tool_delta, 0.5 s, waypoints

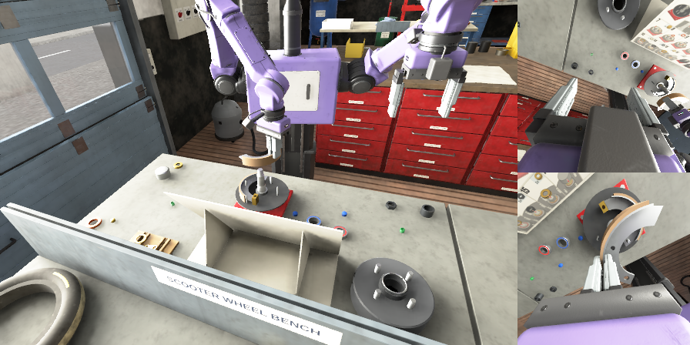R 21 456 729, 0 100 0, -73 0 68, 8. L 330 257 553, 0 100 0, -99 0 15, 94. Base. Camera 672, -4 59 81, 100 7 0

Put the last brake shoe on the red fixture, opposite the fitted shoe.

R481484578500500424493 L500499500 B500500500
